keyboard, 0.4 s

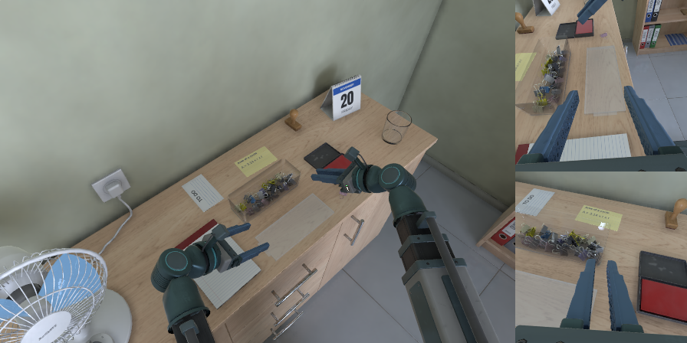R 155 751 571, -62 58 53, 65 1 76, 15. L -24 737 371, 65 52 55, 64 0 -77, 60. Camera 858, -2 79 61, 100 2 0

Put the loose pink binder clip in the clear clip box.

R> d10 f5 w3 i1 q8 l3 z25
